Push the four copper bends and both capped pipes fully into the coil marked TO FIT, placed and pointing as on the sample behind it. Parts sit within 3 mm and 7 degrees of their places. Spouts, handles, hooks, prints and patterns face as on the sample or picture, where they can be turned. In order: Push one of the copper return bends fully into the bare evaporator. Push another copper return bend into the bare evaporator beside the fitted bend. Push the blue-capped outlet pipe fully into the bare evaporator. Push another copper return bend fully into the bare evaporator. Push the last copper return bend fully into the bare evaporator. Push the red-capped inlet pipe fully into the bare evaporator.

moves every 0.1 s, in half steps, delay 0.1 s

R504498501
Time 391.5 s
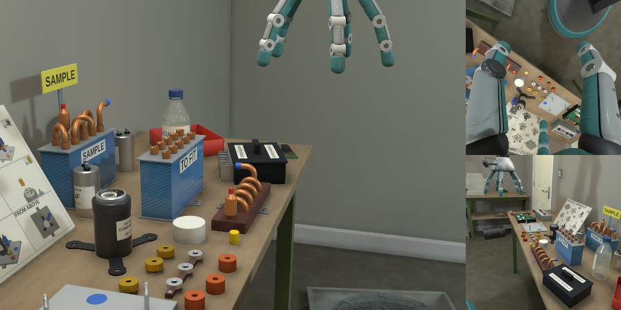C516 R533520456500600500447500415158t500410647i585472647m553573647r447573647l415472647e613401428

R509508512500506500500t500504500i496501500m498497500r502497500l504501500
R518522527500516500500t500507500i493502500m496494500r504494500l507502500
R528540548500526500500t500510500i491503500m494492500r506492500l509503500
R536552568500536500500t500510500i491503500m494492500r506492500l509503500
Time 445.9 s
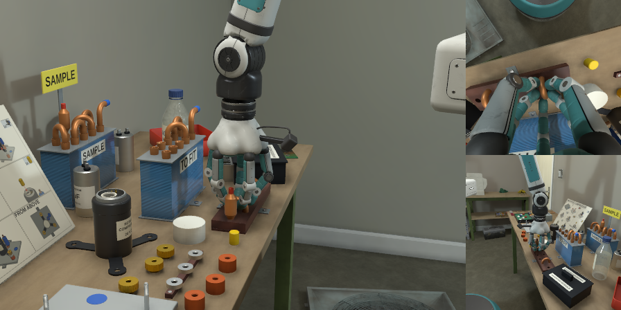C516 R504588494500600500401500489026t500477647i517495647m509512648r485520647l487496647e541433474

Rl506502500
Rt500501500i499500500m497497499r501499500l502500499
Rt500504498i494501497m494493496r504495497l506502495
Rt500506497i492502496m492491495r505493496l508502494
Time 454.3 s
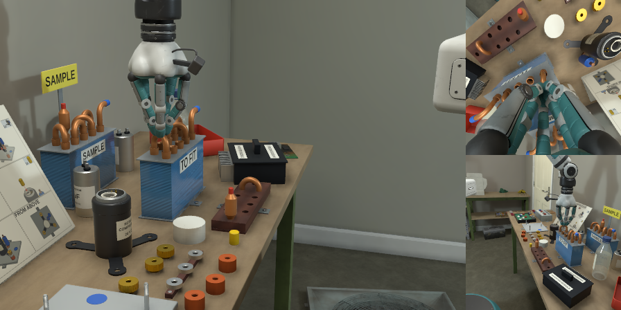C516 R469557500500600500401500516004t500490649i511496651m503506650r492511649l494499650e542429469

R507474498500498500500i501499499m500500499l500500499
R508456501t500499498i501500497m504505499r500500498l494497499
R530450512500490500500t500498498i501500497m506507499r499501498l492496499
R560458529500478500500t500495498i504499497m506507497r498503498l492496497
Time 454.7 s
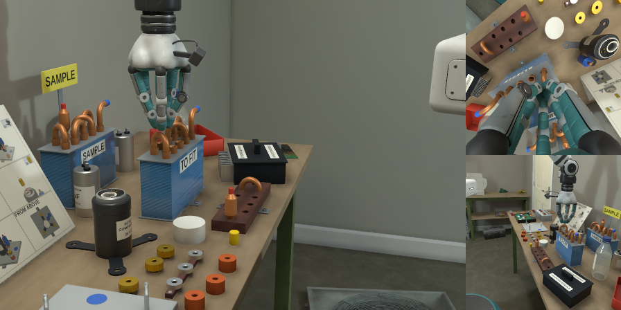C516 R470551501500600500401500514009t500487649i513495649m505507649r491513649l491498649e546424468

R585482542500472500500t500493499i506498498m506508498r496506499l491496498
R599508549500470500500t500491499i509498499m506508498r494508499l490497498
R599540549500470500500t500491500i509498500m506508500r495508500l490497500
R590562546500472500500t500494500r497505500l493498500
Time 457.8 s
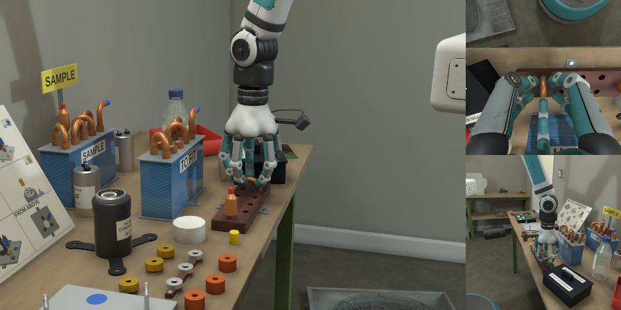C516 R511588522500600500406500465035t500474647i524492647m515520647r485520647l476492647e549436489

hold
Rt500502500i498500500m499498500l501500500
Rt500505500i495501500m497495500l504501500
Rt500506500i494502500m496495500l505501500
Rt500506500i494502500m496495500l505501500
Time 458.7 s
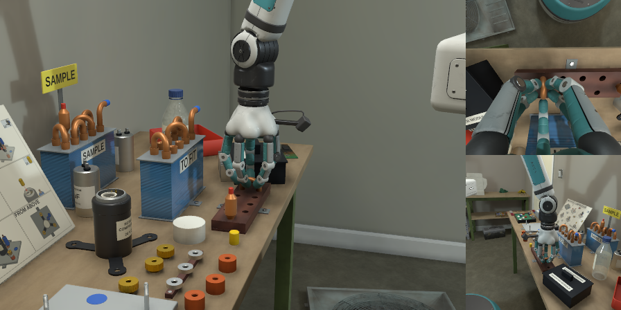C516 R511588521500600500406500465024t500480647i517495648m508511647r485521647l484495646e549436489

Rm497495500l505501500
Rm500500499l505502499
Ri498501499m498498499r502498499l502500499
Rt500504498i493502497m495494496r504494497l505502497
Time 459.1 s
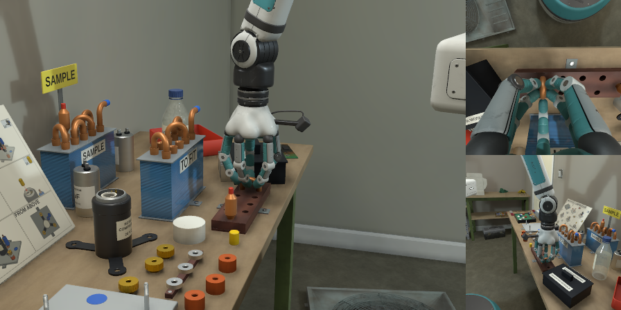C516 R511588521500600500406500465023t500479646i518494647m508510647r485521647l487496647e549436489

Rt500505498i492502496m494493496r505493497l507502496
Rt500503498i494502497m496495496r504495497l506502496
Rt500503499i495501498r504496498
Rl505502497
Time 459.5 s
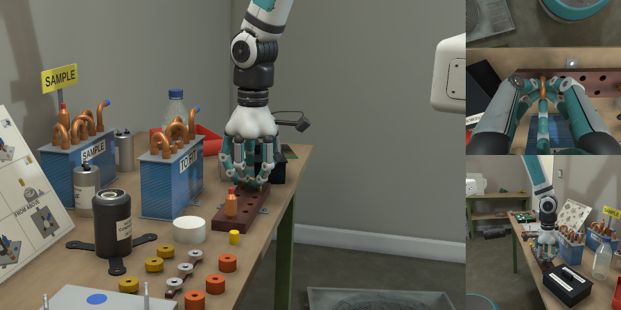C516 R511588521500600500406500465021t500480646i516495647m507509647r485520646l488496646e549436489

Rm495495497
hold
R503486499
R503472499
R500452500500506500500
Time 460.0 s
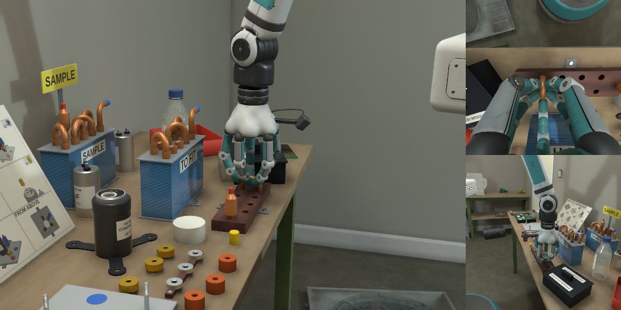C516 R511586521500600500406500465021t500480646i516495647m507509647r485520647l488496646e550434488

R494436498500516500500
R485424495500534500500
R476418490500552500500
R472416490500562500500t500504498i494500497m494495496r504495497l505503497
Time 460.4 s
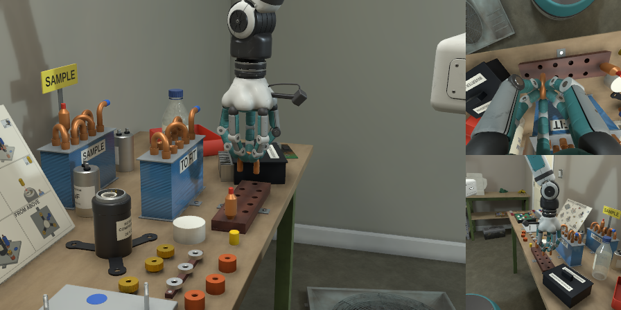C516 R508570520500600500401500489021t500480646i516495647m507508647r485520647l488495646e554425482

R470416489498564499500l506504497
R470416489498566499500t500505498i493500497m493494495r505494497l507504496
R470418488500566500500
R465428486500564500500
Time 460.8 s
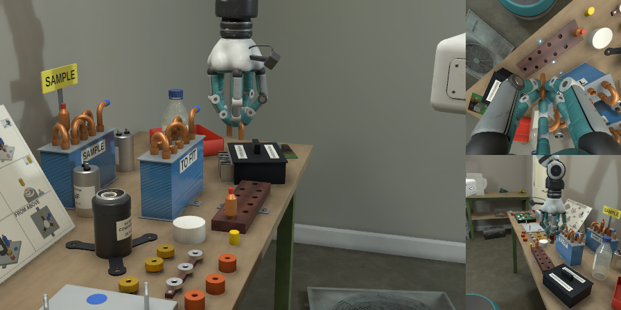C516 R501553518500600500407500537020t500481646i516495646m507508647r485519646l488496646e559417475

R457438483500564500500r504494497
R448456480500566500500
R438472476499566502500
R433488474499562502500
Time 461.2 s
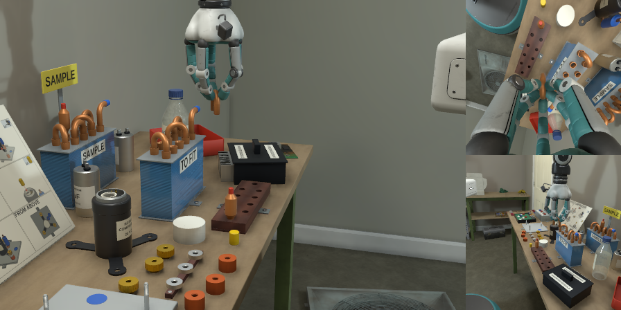C516 R490543513500600500435500576020t500481646i516495646m507508647r485519646l488496647e557416471

R431496474500558500500
R444502478500542500500
R461502484499524502500
R481498493499510502500i495499498m494495496r504495498
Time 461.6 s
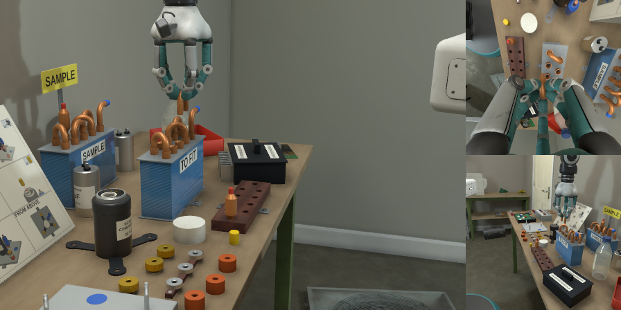C516 R477543508501600500462500593020t500481646i516495646m506508647r485519646l488496647e550420469

R494498498499504502500t500503498i496498498m495496496r504496498l505503497
R500498500
hold
Rm495496497
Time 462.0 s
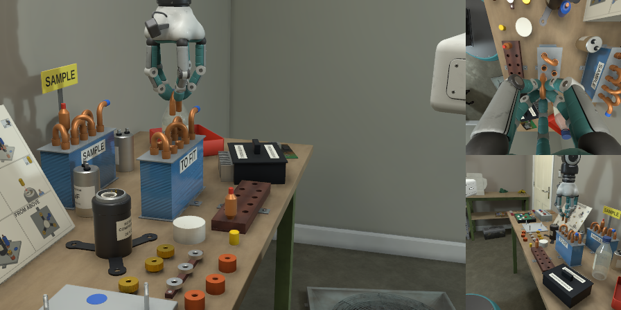C516 R476543508500600500464500593021t500480646i516495646m507509647r485520647l488496647e550421469

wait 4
R504498501
hold
hold
R504518508501502498500
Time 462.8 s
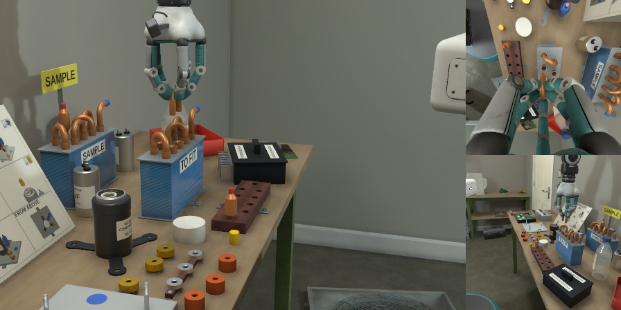C516 R476543508500600500464500593021t500480646i516495646m507509647r485520647l488496647e550421469

R502540511501504496500
R501556509
R503560503
R504546501i497499499r503495498l506503497
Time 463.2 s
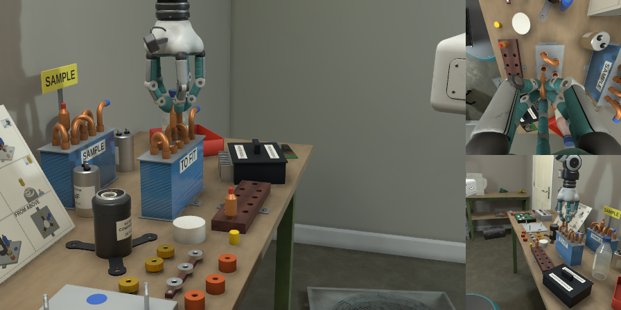C516 R476552510502600500465500594021t500480646i516495646m507509647r486520647l488496647e545427472

R504528501
R502516501
R504512499
R503506499
